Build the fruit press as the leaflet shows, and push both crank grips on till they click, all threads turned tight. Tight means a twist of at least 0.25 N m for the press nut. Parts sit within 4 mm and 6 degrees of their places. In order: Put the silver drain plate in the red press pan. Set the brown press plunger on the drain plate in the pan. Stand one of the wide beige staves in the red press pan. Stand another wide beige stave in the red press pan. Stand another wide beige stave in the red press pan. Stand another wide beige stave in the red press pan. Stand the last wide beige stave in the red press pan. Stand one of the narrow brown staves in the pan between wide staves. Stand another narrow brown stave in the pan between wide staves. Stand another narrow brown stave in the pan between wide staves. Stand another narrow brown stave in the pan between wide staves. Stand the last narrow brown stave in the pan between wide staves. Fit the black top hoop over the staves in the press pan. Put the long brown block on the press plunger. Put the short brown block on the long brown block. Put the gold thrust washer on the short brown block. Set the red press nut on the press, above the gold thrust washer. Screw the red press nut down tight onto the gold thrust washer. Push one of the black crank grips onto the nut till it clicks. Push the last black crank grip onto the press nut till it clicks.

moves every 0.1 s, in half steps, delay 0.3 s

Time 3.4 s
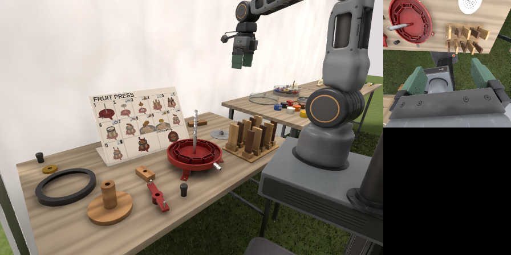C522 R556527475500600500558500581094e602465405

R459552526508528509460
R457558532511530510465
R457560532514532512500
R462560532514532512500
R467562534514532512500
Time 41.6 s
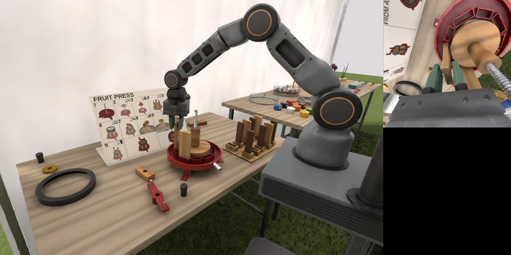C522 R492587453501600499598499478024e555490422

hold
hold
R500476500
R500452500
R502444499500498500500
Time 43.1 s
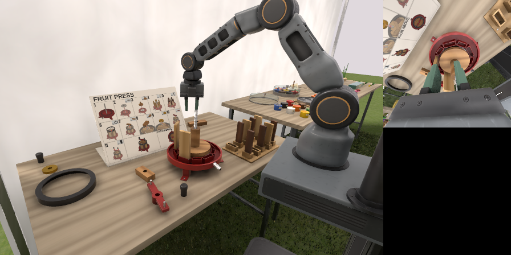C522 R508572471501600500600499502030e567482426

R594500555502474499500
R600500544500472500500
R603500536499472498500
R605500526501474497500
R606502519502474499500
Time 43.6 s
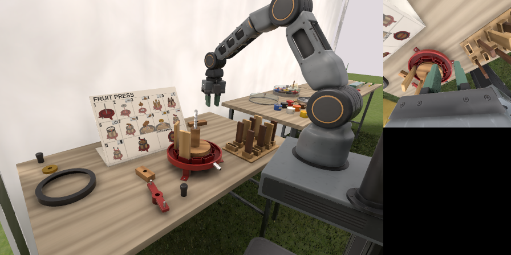C522 R533572488500600500596500527030e577479432

R607506515500472500500
R606510513499474498500
R591522513499476498500
R572536510500478500500
R542554506500480500500
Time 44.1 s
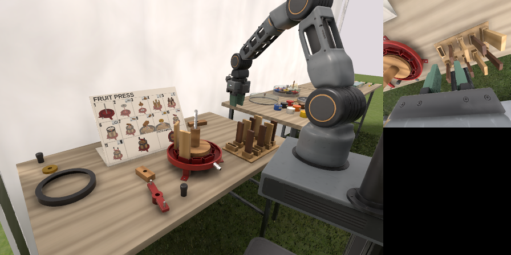C522 R562573495500600500586500551030e590474432

R514566503501484497500
R500566500501490497500
R498562501500496500476
R500552500
R500542500
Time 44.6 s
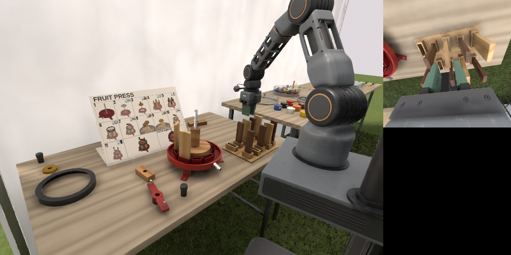C522 R575587496501600499575500566030e594476437

R500522500
R500506500
hold
hold
hold
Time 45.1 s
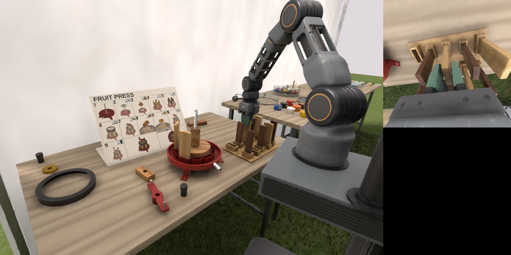C522 R575597496500600500575500566012e592482445

hold
R500474500
R500448500
R500426500500496500500
R498420501500490500500
R483430505500486500500
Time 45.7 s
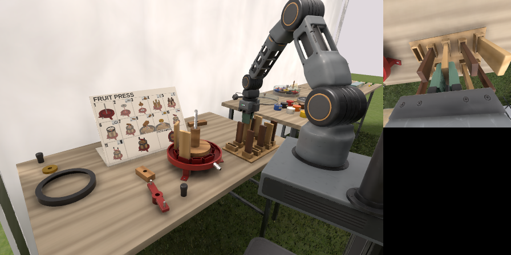C522 R575594496500600500575500566011e592481443

R464450513500484500500
R435468526500478500500
R408480535500472500500
R397492538500470500500
R396498536500470500500
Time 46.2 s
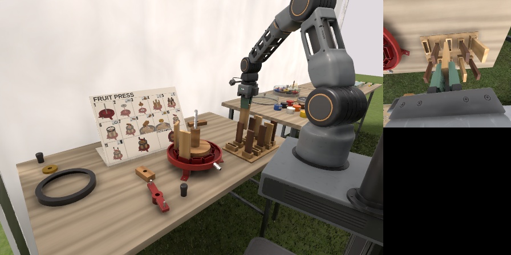C522 R570576498500600500567500575011e594475434

R394498526500470500500
R393500509501470502500
R395500484501470502500
R404500459501470502500
R419500433501470502500
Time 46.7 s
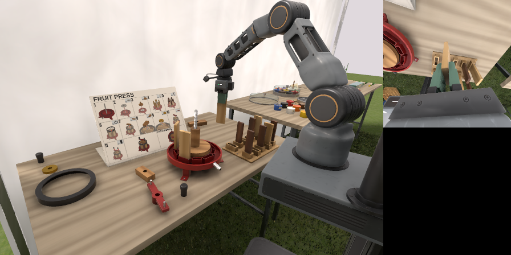C522 R538574507501600499540500592011e578486443

R434500413500470500500
R447500403500472500500
R455502402498472501500
R461508406498472501500
R465514415500474500500
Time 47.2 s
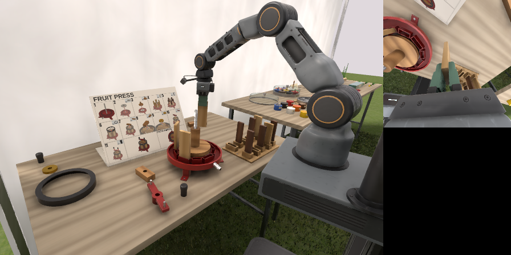C522 R518574491501600500515500599011e571486437

R473520438500480500500
R484524463498486501500
R495516485
hold
hold
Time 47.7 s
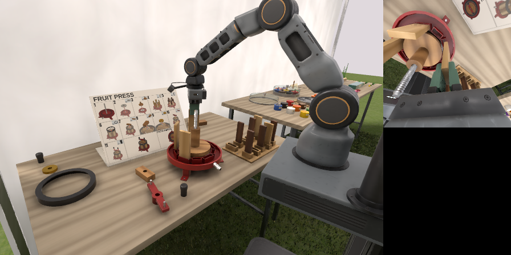C522 R509578469501600500492500600011e567482427

hold
R499508503
R501518502
R501522502
R501522502
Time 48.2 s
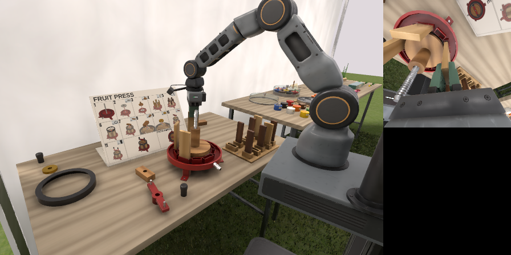C522 R509580468500600500491500600011e566483427

R500524500
R500524500
R500514500
hold
hold
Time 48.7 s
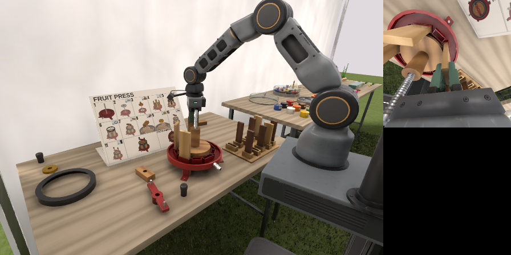C522 R509586468500600499491501600011e564485428

R500500500500500500513
hold
hold
hold
hold
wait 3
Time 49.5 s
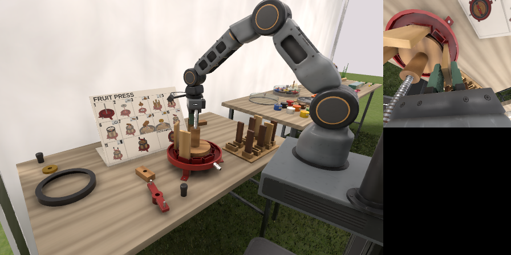C522 R509587468500600500491500600023e563486429

R500478500
R503458501
R516458502
R535468505499504498506
R566478511499514498500
R593488514500522500500
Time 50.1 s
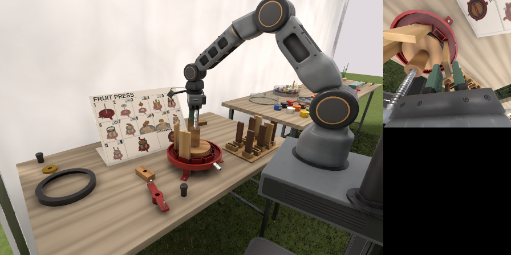C522 R509581468500600500491500600024e565484428

R606496517500528500500
R607500521500530500500
R604500529500528500500
R605500535500528500500
R603500541501530497500
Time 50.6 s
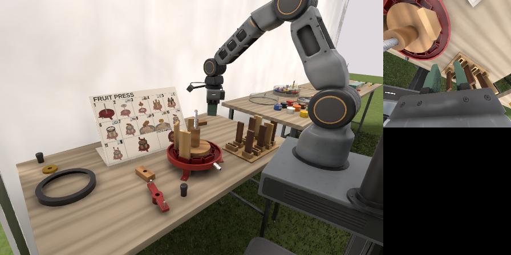C522 R531577472500600499509501600030e577476425

R600500546501530497500
R595500553499528498500
R593502560499528498500
R588502567502530499500
R586500572502530499500
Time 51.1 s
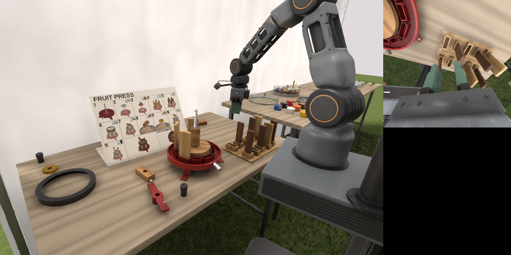C522 R562577484500600499538501592030e592472427

R582500578500528500500
R576502580499528498500
R568510577501528497500
R557520567502524499500
R536536543502520499500
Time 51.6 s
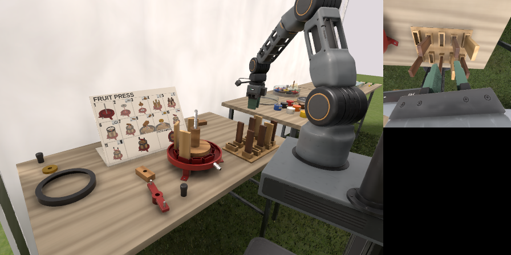C522 R585577503500600499562501578030e599476438

R516550521502516499500
R503558507502510499500
R501560502500504500476
R500554500
R500542500
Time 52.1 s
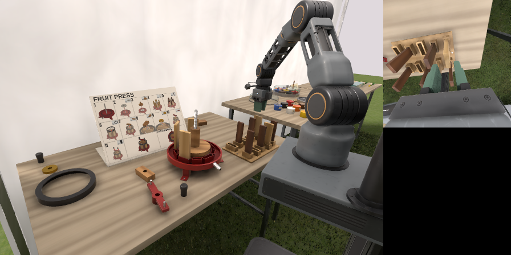C522 R594586513500600500574500567030e601482447

R500522500
R500508500
hold
hold
hold
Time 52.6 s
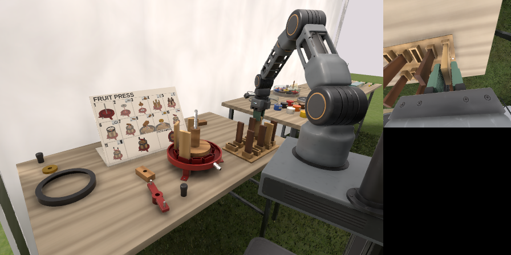C522 R594597513500600499575500566015e601488453

hold
R500476500
R500450500
R499424498500496500500
R499406498500492500500
R500396500500482500500
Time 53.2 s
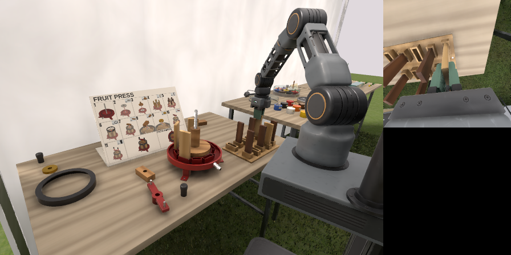C522 R594592513500600500575500566011e601485450

R498396496499472498500
R487402484499468498500
R471412469500466500500
R454434450500466500500
R441458434498468501500
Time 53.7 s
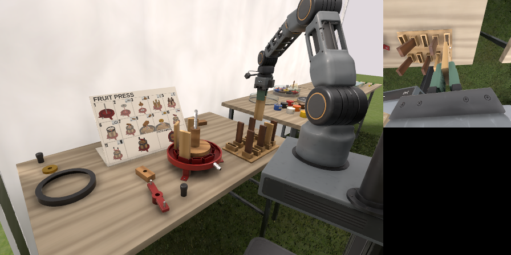C522 R594568512501600500563500578011e602477440

R435478426498468501500
R432492423500468500500
R431498421500468500500
R431500421498468501500
R430502424498468501500
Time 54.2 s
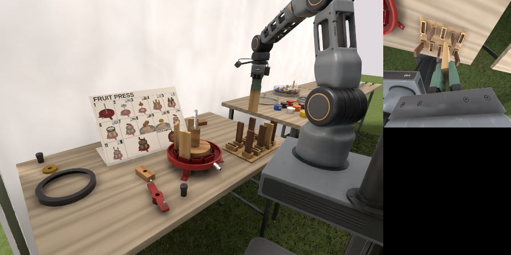C522 R577554494501600500533500595011e600468420

R430502424498468501500
R429500422498466501500
R431500421498466501500
R431502421501468502500
R430502424501468502500
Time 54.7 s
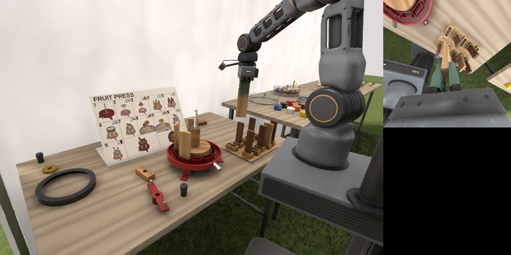C522 R558554473501600500502500600011e599465409

R430500424498468501500
R429502422498468501500
R430512424498468501500
R433526426498466501500
R440548437498466501500
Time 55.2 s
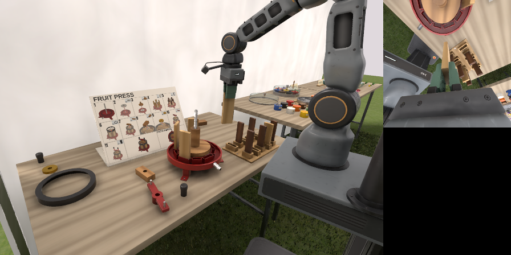C522 R539554451501600500471500596011e598465404

R451568447498468501500
R467582464500470500500
R481584482501474502500
R491568493499480503500
R497546499498486501500
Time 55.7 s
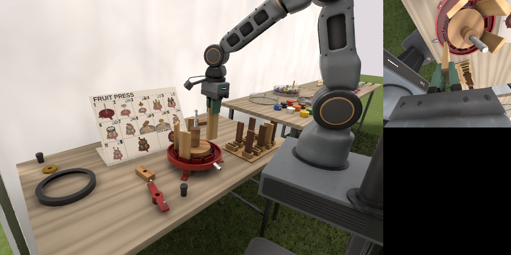C522 R525568435501600500443501582011e586468407

R500522500500494500500
hold
hold
hold
hold
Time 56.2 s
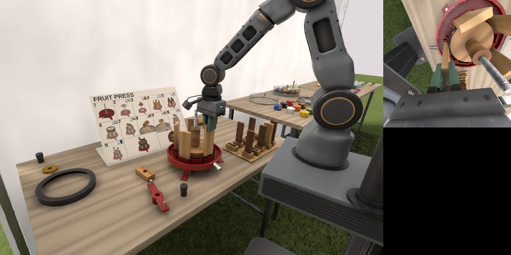C522 R523579434501600500434501575011e579470409

hold
R501508502
R501518502
R500522500
R500522500
R500524500
R502524499
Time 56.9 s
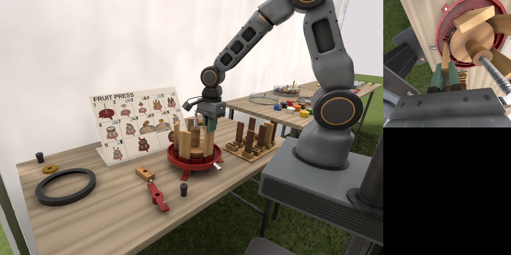C522 R523581435501600500434501575011e578471410

R500514500501500502500
hold
hold
R500500500
R500500500500500500513
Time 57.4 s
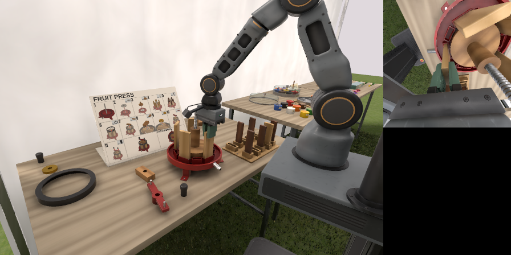C522 R524587434500600500434500575011e574473412

hold
hold
hold
hold
hold
hold
